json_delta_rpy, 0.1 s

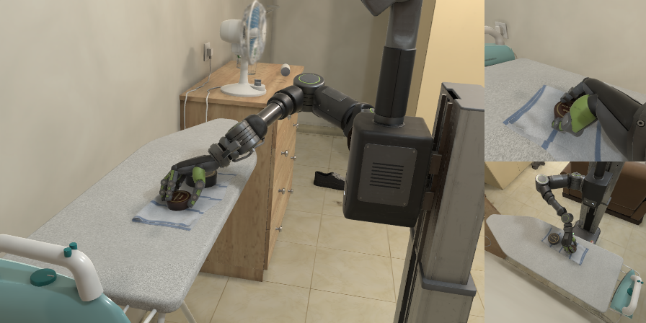R 506 55 907, 11 54 -83, 99 0 13, 44, tips 16 18 113, 24 71 114, 6 86 115, -11 84 111, -28 76 99. Camera 151 1045 1418, 19 -91 -37, -98 -22 4

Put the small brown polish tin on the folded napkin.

{"arm": {"grip": 0.35, "thumb": {"thumb_x": -1.0, "thumb_y": -5.0, "thumb_z": 2.0}, "index": {"index_x": 0.1, "index_y": 2.2, "index_z": 0.2}, "middle": {"middle_x": 0.5, "middle_y": 1.4, "middle_z": 1.0}, "ring": {"ring_x": 0.1, "ring_y": 4.3, "ring_z": 0.0}}}
